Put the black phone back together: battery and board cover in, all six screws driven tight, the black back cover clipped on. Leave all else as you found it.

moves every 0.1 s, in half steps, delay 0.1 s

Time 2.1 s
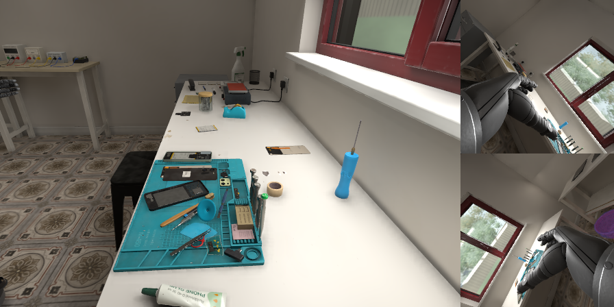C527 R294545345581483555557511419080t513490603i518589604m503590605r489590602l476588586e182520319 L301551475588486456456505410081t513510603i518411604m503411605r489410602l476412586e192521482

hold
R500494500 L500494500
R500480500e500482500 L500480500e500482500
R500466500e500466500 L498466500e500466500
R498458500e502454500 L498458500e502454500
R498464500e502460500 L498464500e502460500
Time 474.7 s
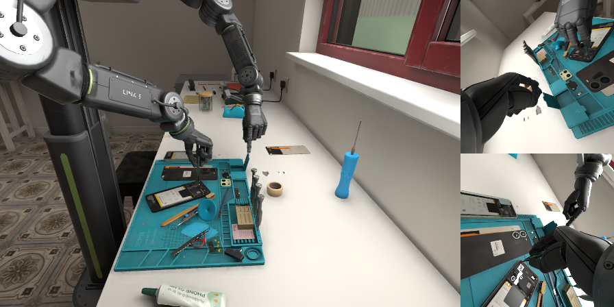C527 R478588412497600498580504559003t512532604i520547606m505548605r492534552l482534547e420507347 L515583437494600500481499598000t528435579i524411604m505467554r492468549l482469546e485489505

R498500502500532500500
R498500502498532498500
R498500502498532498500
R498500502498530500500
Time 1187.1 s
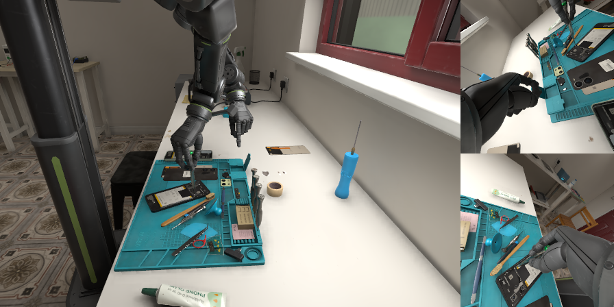C527 R477579393504600499442502419003t512531604i520545606m505547605r492534552l482534547e487480366 L506583447495600499462499592000t528435579i524411604m505467554r492468549l482469546e462491510

hold
hold
hold
R500500500
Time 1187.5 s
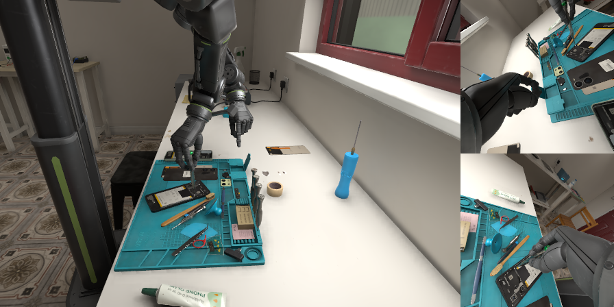C527 R477579393504600500442502419003t512531604i520545606m505547605r492534552l482534547e487480365 L506583447495600499462499592000t528435579i524411604m505467554r492468549l482469546e462491510

R502502500
hold
hold
hold
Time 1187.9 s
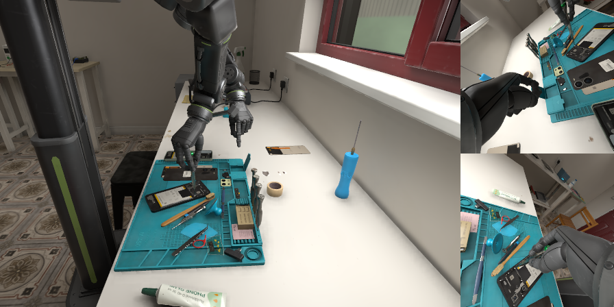C527 R477579392504600499441502419003t512531604i520545606m505547605r492534552l482534547e487480366 L506583447495600499462499592000t528435579i524411604m505467554r492468549l482469546e462491510

hold
hold
hold
hold
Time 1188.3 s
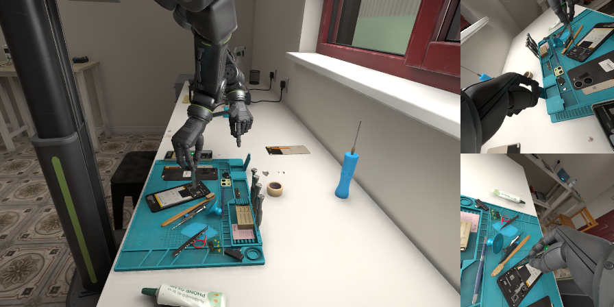C527 R477579392504600499442502419003t512531604i520545606m505547605r492534552l482534547e487480366 L506583447495600499462499592000t528435579i524411604m505467554r492468549l482469546e462491510

hold
hold
hold
hold
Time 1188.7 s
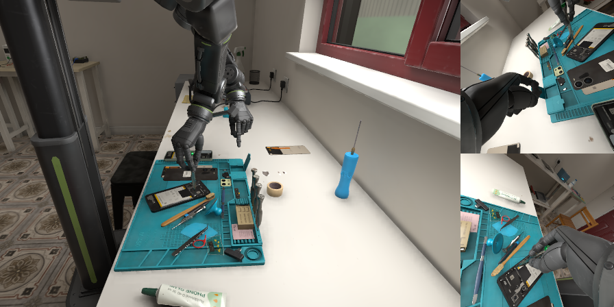C527 R477579392504600499442502419003t512531604i520545606m505547605r492534552l482534547e487480366 L506583447495600499462499592000t528435579i524411604m505467554r492468549l482469546e462491510

hold
hold
hold
hold
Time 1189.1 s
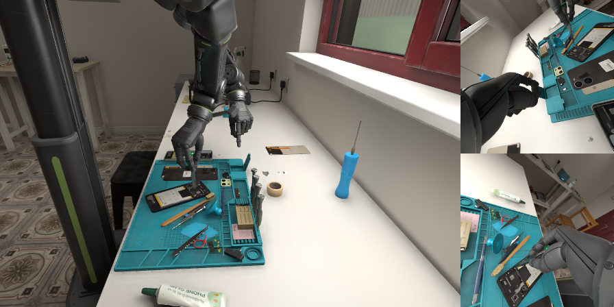C527 R477579392504600499442502419003t512531604i520545606m505547605r492534552l482534547e487480366 L506583447495600499462499592000t528435579i524411604m505467554r492468549l482469546e462491510

hold
hold
hold
R497500504
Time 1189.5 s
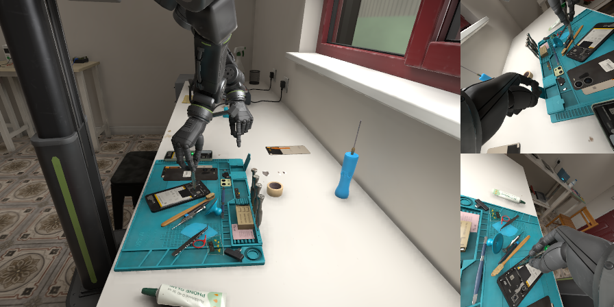C527 R477579392504600499442502419003t512531604i520545606m505547605r492534552l482534547e487480366 L506583447495600499462499592000t528435579i524411604m505467554r492468549l482469546e462491510

hold
hold
hold
R498498502
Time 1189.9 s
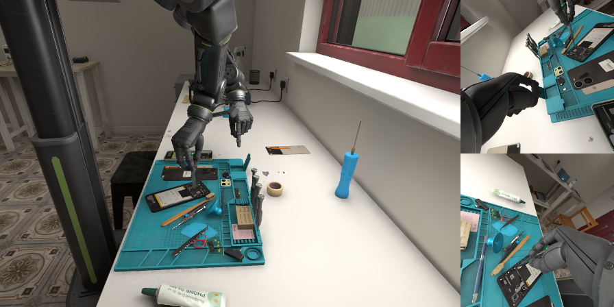C527 R477580393504600499441502419003t512531604i520545606m505547605r492534552l482534547e487480366 L506583447495600499462499592000t528435579i524411604m505467554r492468549l482469546e462491510

hold
hold
hold
hold
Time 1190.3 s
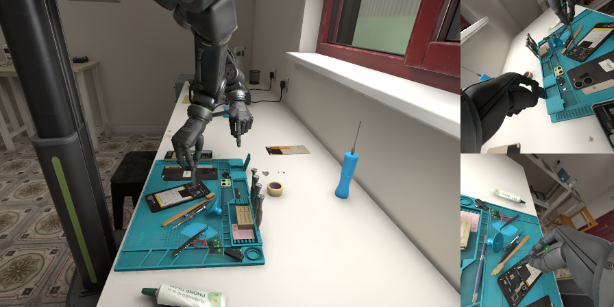C527 R477580393504600499442502419003t512531604i520545606m505547605r492534552l482534547e487480366 L506583447495600499462499592000t528435579i524411604m505467554r492468549l482469546e462491510

R498498500500496500500
R498498500500494500500
hold
hold
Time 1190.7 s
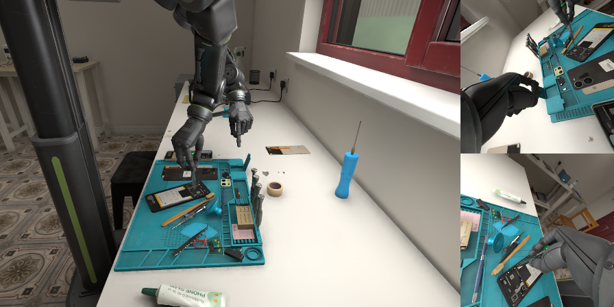C527 R477579393504600500443502418003t512531604i520545606m505547605r492534552l482534547e487480366 L506583447495600499462499592000t528435579i524411604m505467554r492468549l482469546e462491510

hold
hold
hold
hold
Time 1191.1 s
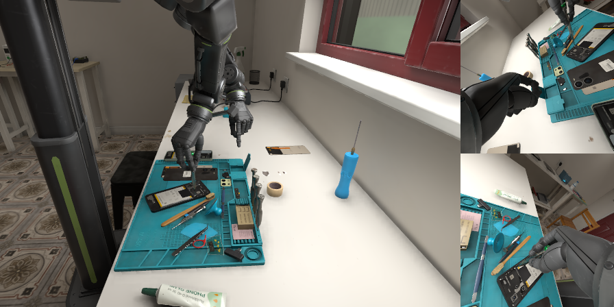C527 R477579393504600500444502417003t512531604i520545606m505547605r492534552l482534547e487480366 L506583447495600499462499592000t528435579i524411604m505467554r492468549l482469546e462491510

hold
R496498501500502500500
R496498501500506500500
hold
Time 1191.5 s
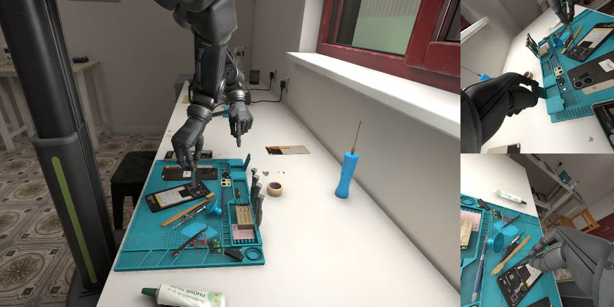C527 R477579393504600500443502418003t512531604i520545606m505547605r492534552l482534547e487480366 L506583447495600499462499592000t528435579i524411604m505467554r492468549l482469546e462491510

hold
hold
hold
hold
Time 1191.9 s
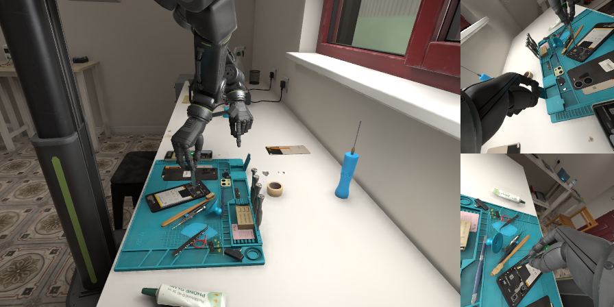C527 R477579393503600500441502419003t512531604i520545606m505547605r492534552l482534547e487480366 L506583447495600499462499592000t528435579i524411604m505467554r492468549l482469546e462491510

hold
hold
R498498500500496500500
R498498500500494500500
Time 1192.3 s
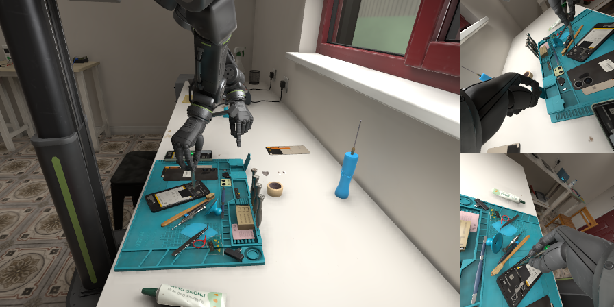C527 R477579393503600500442502419003t512531604i520545606m505547605r492534552l482534547e487480366 L506583447495600499462499592000t528435579i524411604m505467554r492468549l482469546e462491510

hold
hold
hold
hold
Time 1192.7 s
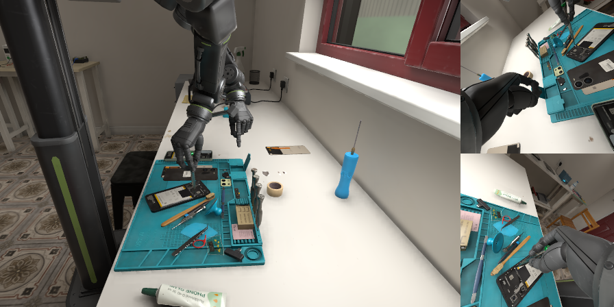C527 R477579392503600500444502417003t512531604i520545606m505547605r492534552l482534547e487480366 L506583447495600499462499592000t528435579i524411604m505467554r492468549l482469546e462491510

hold
hold
hold
R500498502
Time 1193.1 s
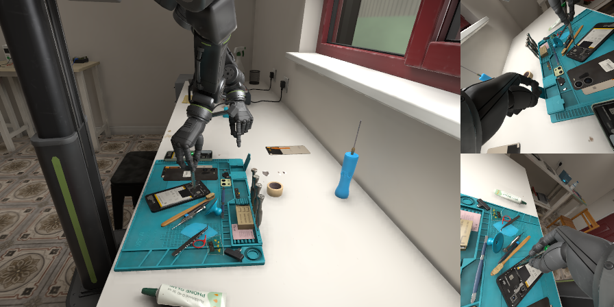C527 R477579392503600500444502417003t512531604i520545606m505547605r492534552l482534547e487480366 L506583447495600499462499592000t528435579i524411604m505467554r492468549l482469546e462491510

hold
hold
hold
hold
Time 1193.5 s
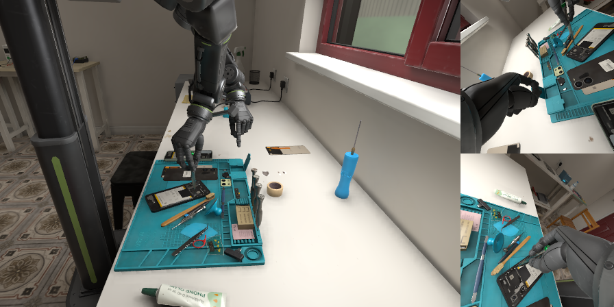C527 R477579393503600500444502417003t512531604i520545606m505547605r492534552l482534547e487480366 L506583447495600499462499592000t528435579i524411604m505467554r492468549l482469546e462491510

hold
hold
hold
hold
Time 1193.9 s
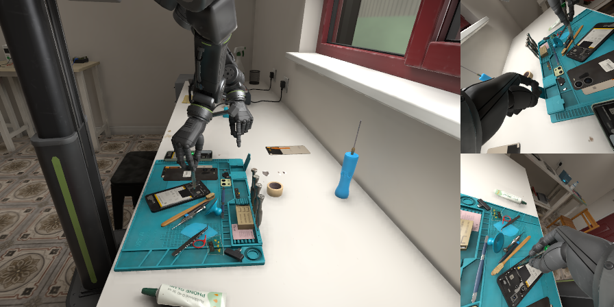C527 R477579393503600500444502417003t512531604i520545606m505547605r492534552l482534547e487480366 L506583447495600499462499592000t528435579i524411604m505467554r492468549l482469546e462491510

R498500502498502500500
R496500501498506500500
hold
hold
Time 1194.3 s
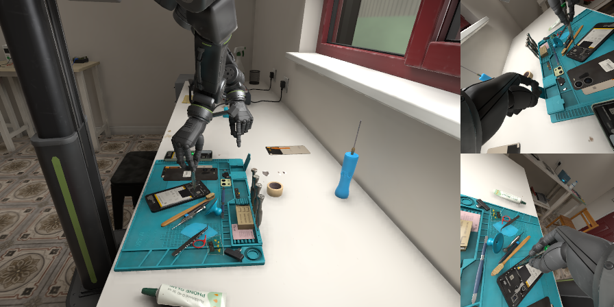C527 R477579393503600499442501419003t512531604i520545606m505547605r492534552l482534547e487481366 L506583447495600499462499592000t528435579i524411604m505467554r492468549l482469546e462491510

hold
hold
hold
hold
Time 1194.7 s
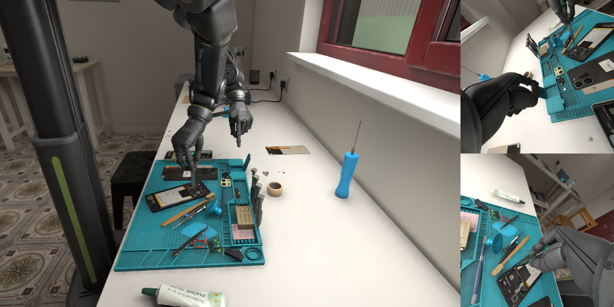C527 R477580393503600499441501419003t512531604i520545606m505547605r492534552l482534547e487481366 L506583447495600499462499592000t528435579i524411604m505467554r492468549l482469546e462491510

hold
R500498502
hold
R499498504
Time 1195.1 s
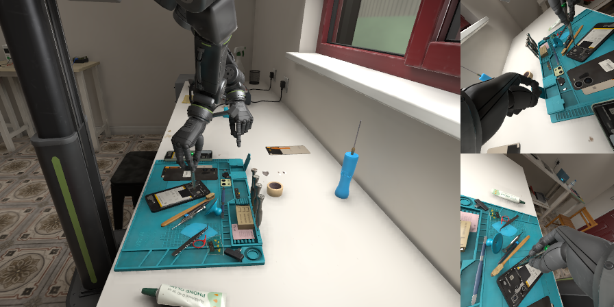C527 R477579393503600499441501419003t512531604i520545606m505547605r492534552l482534547e487481366 L506583447495600499462499592000t528435579i524411604m505467554r492468549l482469546e462491510

hold
hold
hold
hold
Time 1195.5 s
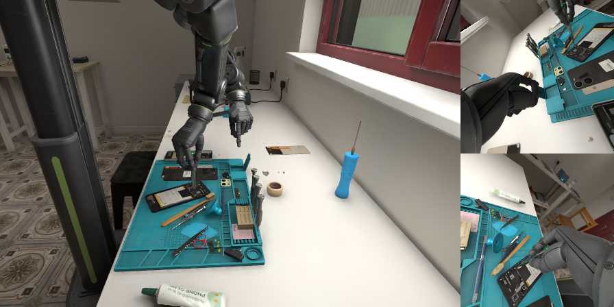C527 R477579393503600499441501419003t512531604i520545606m505547605r492534552l482534547e487481366 L506583447495600499462499592000t528435579i524411604m505467554r492468549l482469546e462491510

hold
hold
R498498500500496498500
R496498499500494498500
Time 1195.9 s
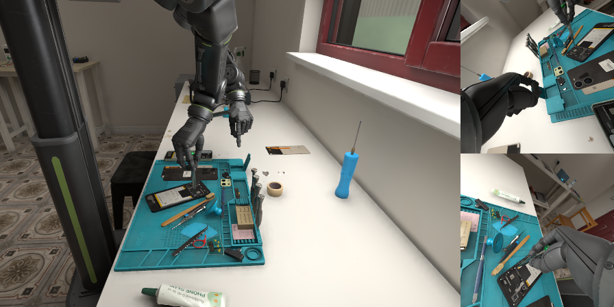C527 R477579393503600499442501419003t512531604i520545606m505547605r492534552l482534547e487481366 L506583447495600499462499592000t528435579i524411604m505467554r492468549l482469546e462491510

hold
hold
hold
hold
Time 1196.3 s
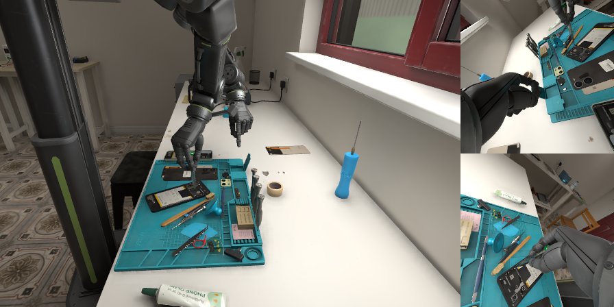C527 R477579393504600499444502417003t512531604i520545606m505547605r492534552l482534547e487480366 L505583447495600499462499592000t528435579i524411604m505467554r492468549l482469546e462491510

hold
hold
hold
R498502500
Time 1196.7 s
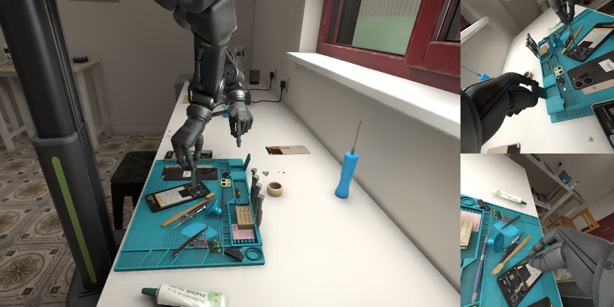C527 R477579393504600499444502417003t512531604i520545606m505547605r492534552l482534547e487480366 L506583447495600499462499592000t528435579i524411604m505467554r492468549l482469546e462491510

R498506500
R498506502
hold
R498500502
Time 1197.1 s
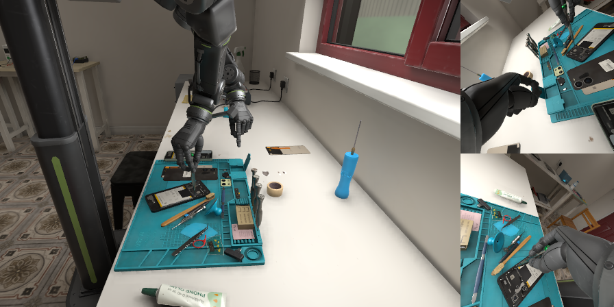C527 R477580393504600499444502417003t512531604i520545606m505547605r492534552l482534547e487481367 L506583447495600499462499592000t528435579i524411604m505467554r492468549l482469546e462491510

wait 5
R498500502
hold
R498502502
R498502502500508500500
R498502502500516500500
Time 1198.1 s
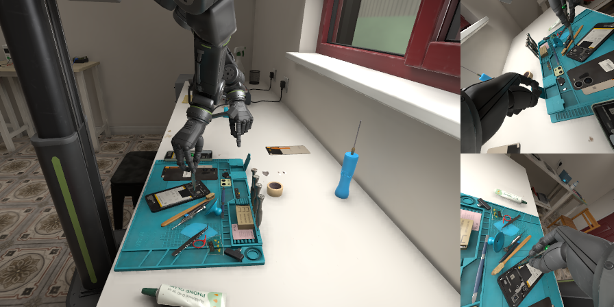C527 R477581393504600499444502417002t512531604i520545606m505547605r492534552l482534547e487481367 L505583447495600499462499592000t528435579i524411604m505467554r492468549l482469546e462491510

R498500502500530500500
R498500502500542500500
R498500502500556500500
R498500502500568500500
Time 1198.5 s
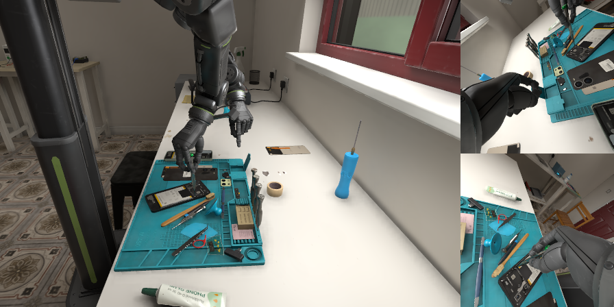C527 R477581393504600498431501428002t512531604i520545606m505547605r492534552l482534547e486481365 L505583447495600499462499592000t528435579i524411604m505467554r492468549l482469546e462491510

R497500504500578500500
R497500504500582500500
R497500504500586500500
R497500504500586500500
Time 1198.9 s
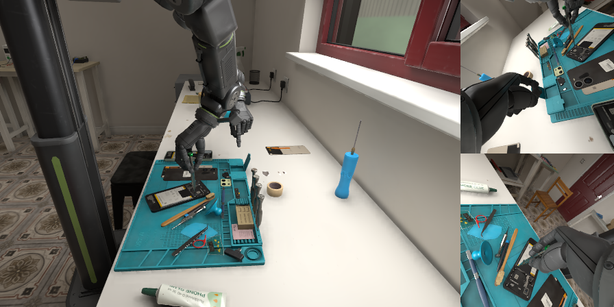C527 R477581393503600497407501462002t512531604i520545606m505547605r492534552l482534547e482481360 L505583447495600499462499592000t528435579i524411604m505467554r492468549l482469546e462491510

R499500506502586498500
R499500504502584498500e479492466
R499500504500582500500
R499500504500580500500
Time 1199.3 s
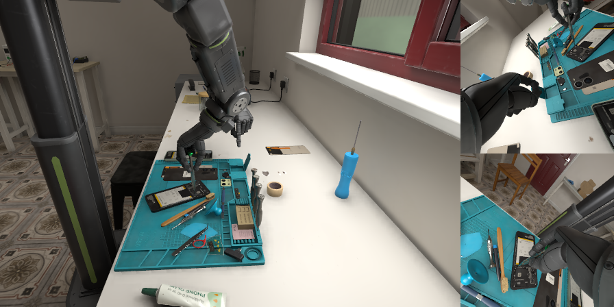C527 R477581394501600496400502508002t512531604i520545606m505547605r492534552l482534547e478480354 L505583447495600499462499592000t528435579i524411604m505467554r492468549l482469546e462491510

R499500504500580500500
R499500504500578498500
R500500502500576500500
R500500502500576500500
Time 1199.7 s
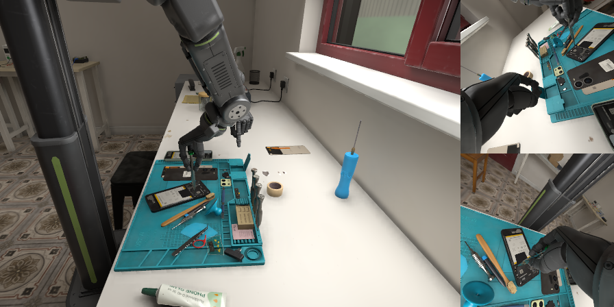C527 R477581394500600496413502550002t512531604i520545606m505547605r492534552l482534547e474479348 L505583447495600499462499592000t528435579i524411604m505467554r492468549l482469546e462491510

R500500502500574500500
R499500504500574498500
R500500502500572498500
R500500502500570498500
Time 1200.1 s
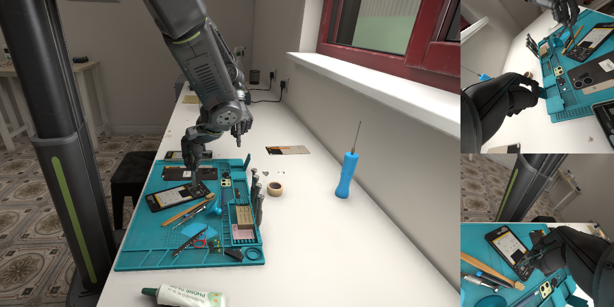C527 R477581394498600496440502580002t512531604i520545606m505547605r492534552l482534547e469477343 L505583447495600499462499592000t528435579i524411604m505467554r492468549l482469546e462491510

R500500502502568500500
R500500502502566500500
R502500502500562500500
R500500502500560500500
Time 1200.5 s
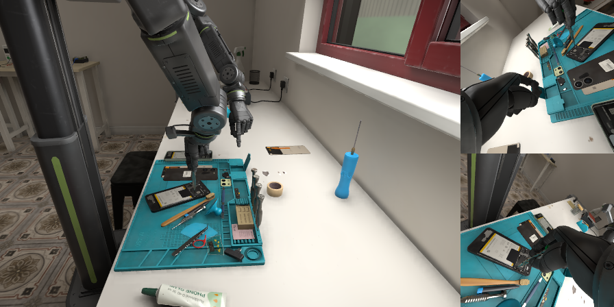C527 R477581395497600497473502596002t512531604i520545606m505547605r492534552l482534547e464475340 L505583447495600499462499592000t528435579i524411604m505467554r492468549l482469546e462491510

R500500502500558498500
R500500500500556498500
R498500500500552498500
R498500500500550500500
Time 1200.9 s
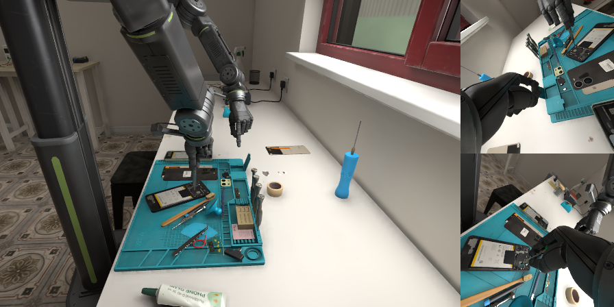C527 R478581395496600499505502600002t512531604i520545606m505547605r492534552l482534547e461474337 L505583447495600499462499592000t528435579i524411604m505467554r492468549l482469546e462491510

R498500502500550500500
R500500502500550500500
R500500502500550500500
R500500500500552500500
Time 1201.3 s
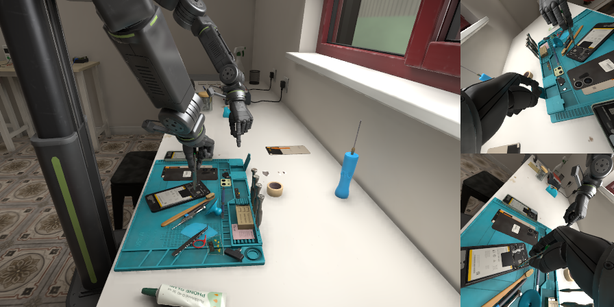C527 R478581395496600500532502595002t512531604i520545606m505547605r492534552l482534547e458475336 L505583447495600499462499592000t528435579i524411604m505467554r492468549l482469546e462491510

R500500500500556500500
R498500500500562500500
R500500500500568498500
R498500500500570498500
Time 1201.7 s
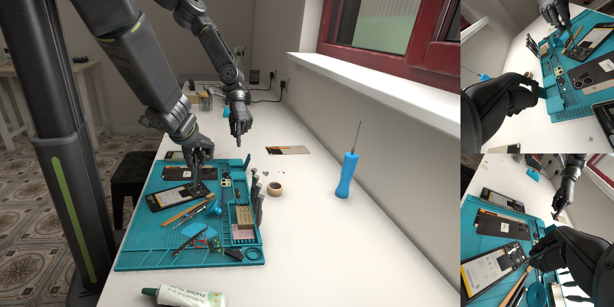C527 R478581394495600501559502580002t512531604i520545606m505547605r492534552l482534547e454476335 L505583447495600499462499592000t528435579i524411604m505467554r492468549l482469546e462491510

R498500500498566498500
R498502500498560500500
R498502502500548500500
R498502502500536500500
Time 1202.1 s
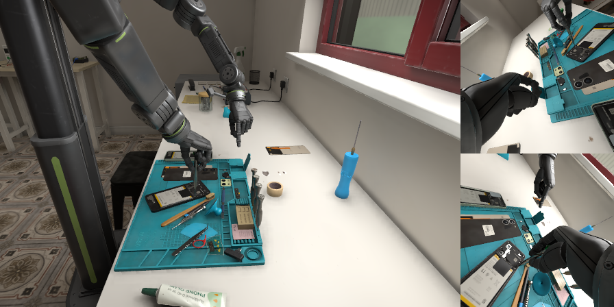C527 R478581394496600502584502555002t512531604i520545606m505547605r492534552l482534547e451479335 L505583447495600499462499592000t528435579i524411604m505467554r492468549l482469546e462491510

R498500502
hold
hold
R498500502500502500500
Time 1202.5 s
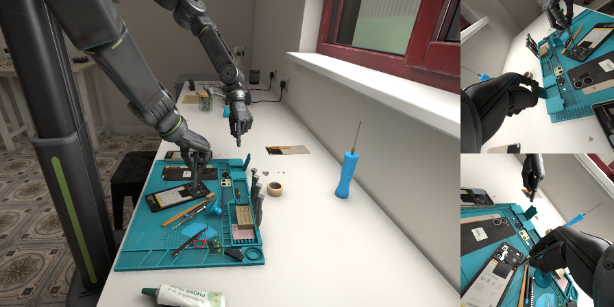C527 R478581394497600503590502544002t512531604i520545606m505547605r492534552l482534547e450480335 L505583447495600499462499592000t528435579i524411604m505467554r492468549l482469546e462491510

hold
hold
R498496502
R498494502
R500490502
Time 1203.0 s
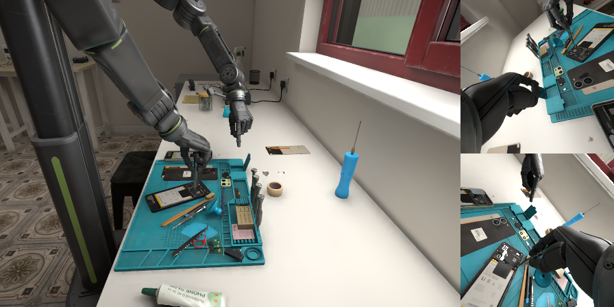C527 R478581394497600503590502543002t512531604i520545606m505547605r492534552l482534547e450479335 L505583447495600499462499592000t528435579i524411604m505467554r492468549l482469546e462491510

R500486502500496500500
R498488502500482498500
R496492501500464498500
R495496503500450500500
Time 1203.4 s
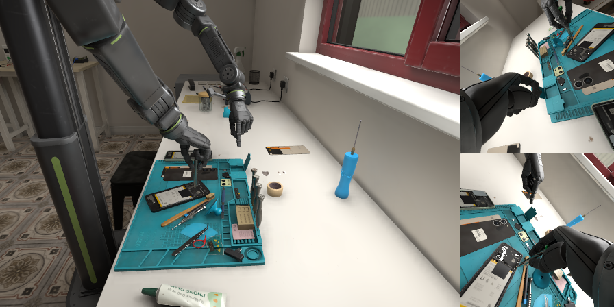C527 R478579394497600502586501550003t512531604i520545606m505547605r492534552l482534547e451478334 L505583447495600499462499592000t528435579i524411604m505467554r492468549l482469546e462491510

R496498501500440500500
R496498501500430500500
R496498501500422500500
R495498503500412500500
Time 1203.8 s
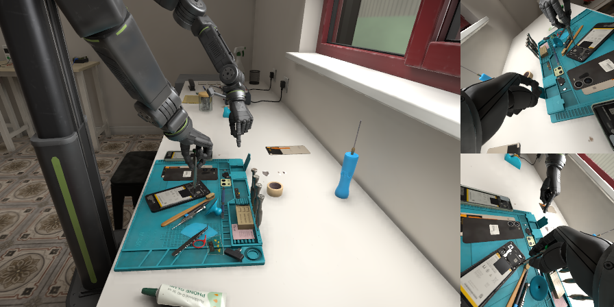C527 R478579394496600501563502578003t512531604i520545606m505547605r492534552l482534547e453475334 L505583447495600499462499592000t528435579i524411604m505467554r492468549l482469546e462491510

R493498503500402500500
R496498501500392500500e567484527
R496498499500382500500
R495500495498372502500
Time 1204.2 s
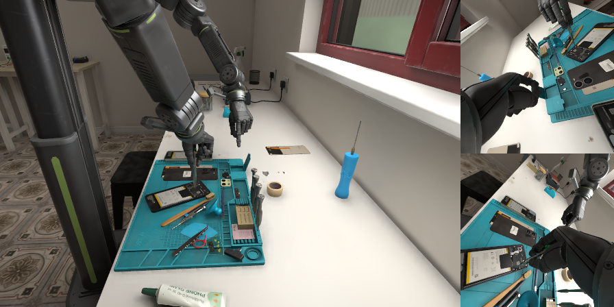C527 R477579395497600500510500599003t512531604i520545606m505547605r492534552l482534547e462472337 L505583447495600499462499592000t528435579i524411604m505467554r492468549l482469546e462491511

R493500493498366502500
R495500495498360500500e568514555
R495500495498358500500
R496500497498356500500
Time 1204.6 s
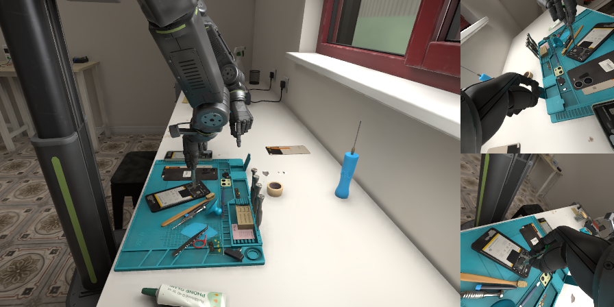C527 R477579394499600498439501579003t512531604i520545606m505547605r492534552l482534547e472474344 L505583446495600499462499592000t528435579i524411604m505467554r492468549l482469546e462491511

R499498496498358500500
R498498498498362500500
R501498496498368500500
R500500498498378500500e552510571
